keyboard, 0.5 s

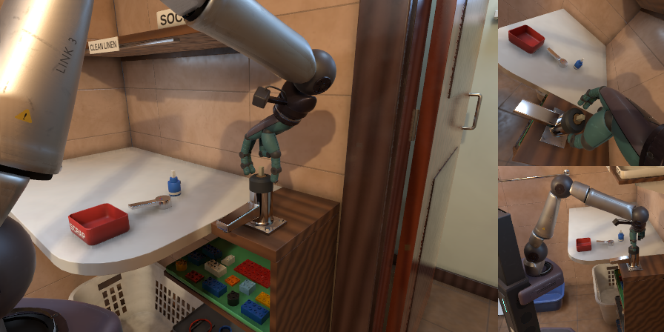R 25 203 618, 0 100 0, -67 0 74, 61, tips 15 9 124, 23 85 125, 6 85 125, -10 40 66, -21 39 60. Base. Camera 327, 0 29 96, 100 1 0

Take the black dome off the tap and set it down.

> f10 s1 x5 thumb 0 5 0 index 0 -5 0 middle 0 -4 0
